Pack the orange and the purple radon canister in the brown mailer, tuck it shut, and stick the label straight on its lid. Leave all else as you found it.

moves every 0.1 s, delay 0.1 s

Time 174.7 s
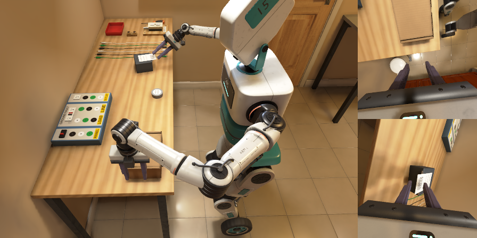C546 R454729619423561482440421485040e570680594 L452709377500600500600500501056e518654342

R489495498
R495492499
R498491499e500493501
R500495499
hold
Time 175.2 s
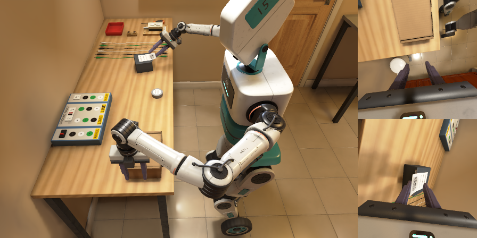C546 R449726618423561482440421486040e567676595 L452709377500600500600500501056e518654342

hold
R500500501500500500460 L500500500500500500460
L500500500500500500460
L500500500500500500460
hold
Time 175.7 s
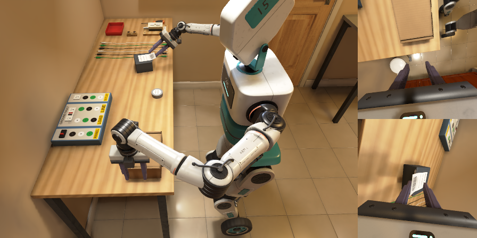C546 R449726618423562482440421485040e567676595 L452709377500600500600500501056e518654342

L500500500500500500460
L500500500500500500476
hold
hold
R498499499
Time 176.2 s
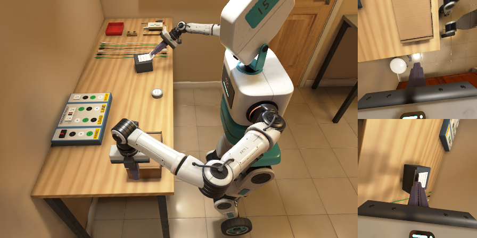C546 R450726618423562482440421485000e567676595 L452709377500600500600500501000e518654342

R496492499 L498501508503500500500
R494484498e496492502 L495503519507500500500
R494476498 L492505531511500500500
R496471498 L490505541514500500500
R497466493 L490505544515500500500
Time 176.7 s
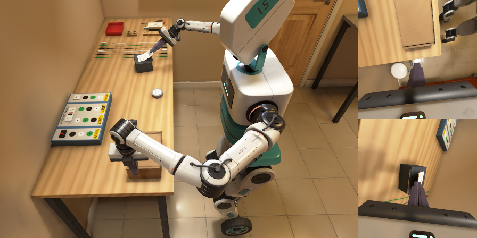C546 R447719617423562482440421485000e566673595 L450711385501600510600499501000e516655344

R497463485 L490505543515500501500
R498472469 L492504534512500501500
R500486452500501499500e514508498 L495502524509500500500
R502495443500502499500e514507498 L497501513
R502497440499502499500e511505498 L499501505
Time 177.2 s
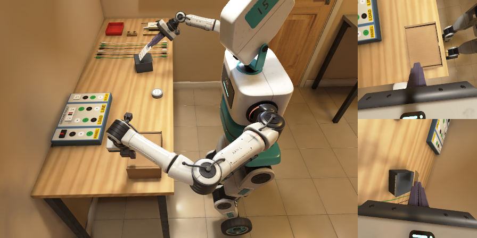C546 R447705604424562483439422486000e570674595 L446713405500594533600499501000e511661348

R502499439499502499500e505501499
R501499439500501499500e500496501
R502500439500501498500e495494502
R502500439499502498500e487493502
R502499440499502499500
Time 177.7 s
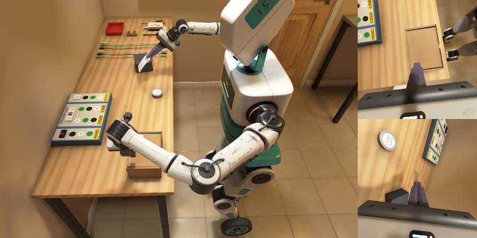C546 R448704571425564486437423487000e572673595 L445713406500594534600499501000e511661349

R502500440499502499500
R501500440
R501500440499502498500
R502499440500502498500
R502499439500502499500e443467487 L499500500501500500500
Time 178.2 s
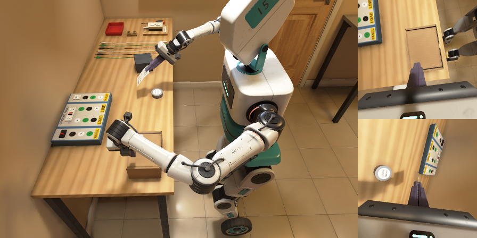C546 R449703537425566489435425490000e555663595 L445713406500594534600500501000e511661349

R502500439499502499500
R502499441499502498500
R502500440499502498500
R502499440500502499500
R502499439500501499500e446476445
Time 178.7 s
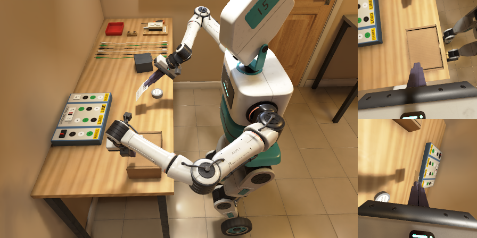C546 R451703504427568492433426493000e521646581 L445713406500594534600500501000e511661349

R502499439500501499500e453479439
R502499439500502499500e459486436
R503500439500502498500e467491435
R502499439e476493435
R502499439499501499500e483495436
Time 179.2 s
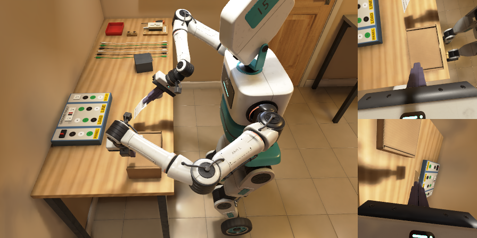C546 R452703471428570496431428495000e497636546 L445713406500594534600500501000e511661349

R503499440499501499500e488500437
R503500440500501499500
R502500443500501499500
R502500447500501499500
R501499458
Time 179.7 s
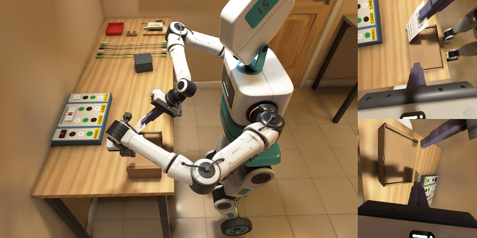C546 R454703438430571499429430498000e491636512 L445713406500594534600500501000e511661349

R501499471499500500500
R500499485499500500500
hold
hold
R500500500
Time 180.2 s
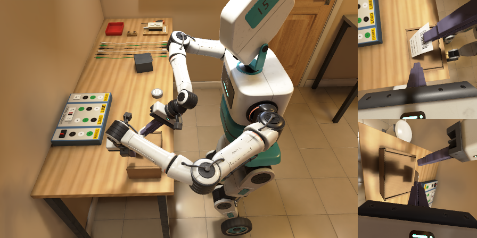C546 R454702424431572499428431499000e493638498 L445713406500594534600500501000e511661349

hold
R500503500
R501509499
R503515499
R505517499
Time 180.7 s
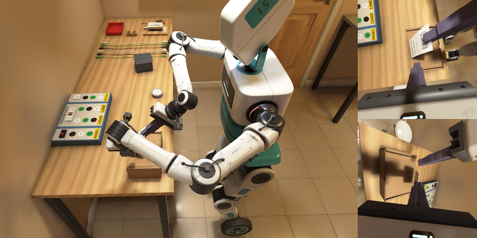C546 R455704424430572499428430499000e493639498 L445713406500594534600500501000e511661349

R507516500 L501501504
R510514500 L501504513
R512514500 L500508523
R511514501500501500500 L500511532
R510515500 L501514536
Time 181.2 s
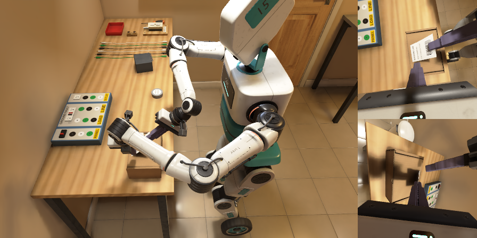C546 R459713424430572499428430499000e492643496 L445715411500594534600500501000e509662351

R508516500 L501516533
R506517500 L501516525
R505517500 L500517515
R503514500 L500517506
R501507500 L500516501
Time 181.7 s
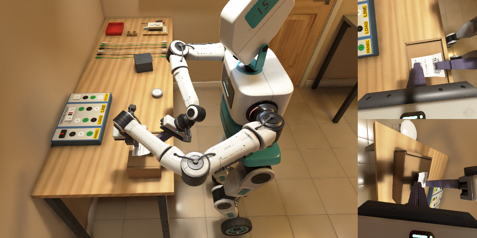C546 R463721424430572499428430499000e492647493 L446723426500594534600499501000e505665358

L500513500
hold
hold
R500501500500500499514
hold
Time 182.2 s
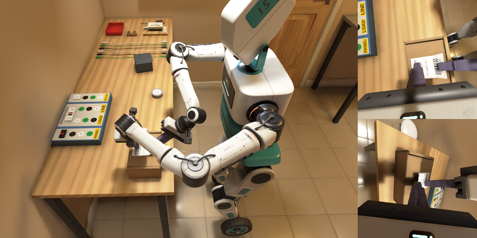C546 R463723424430571500429430499000e492648492 L445727427500594535600500501000e505667358

hold
hold
hold
hold
R500500500
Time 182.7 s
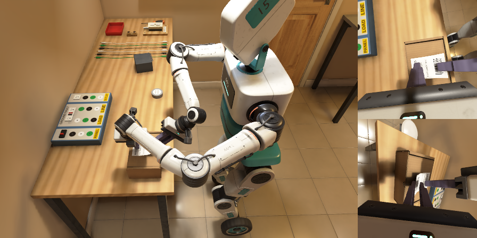C546 R464723424430572500428430499014e492648492 L445727427500594535600500501000e505667358

R507500500
R517499500
R523497504
R522494510
R514489522 L500500500
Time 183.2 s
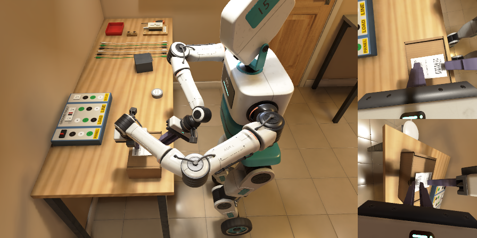C546 R470722425430572499428430499014e493647491 L445727427500594535600500501000e505667358

R504484534 L501491500
R500481540500500500500 L515489500
R500481540 L531494500e513493479
R500485533 L526507499e511498483
R499489525e501488524 L510516499e503506493
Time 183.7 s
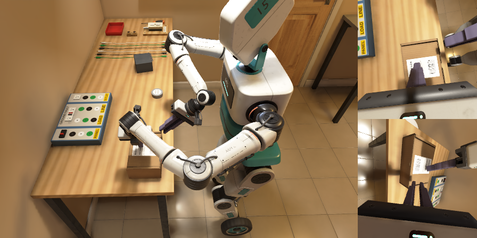C546 R474714442430572499428430499014e491640507 L452724427500594534600500501000e508665353

R499494514 L501514500
R500498505 L500506500
L500499500
L501491500
L514489500
